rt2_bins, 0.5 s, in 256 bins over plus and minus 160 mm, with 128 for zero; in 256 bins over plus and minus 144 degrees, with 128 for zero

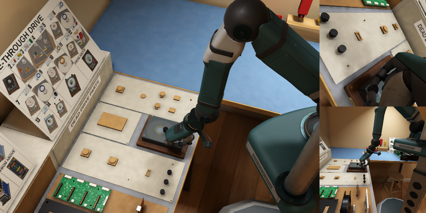R 299 322 42, 8 -23 -97, 35 92 -19, 2, tips 15 34 106, 18 58 107, 7 45 63. Base. Camera -340 606 1145, 59 -19 -79, -31 -95 0

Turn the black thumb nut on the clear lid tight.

0 127 128 128 130 132 118 255 129 128 128 128 128 128 128 128 128 128 128 128
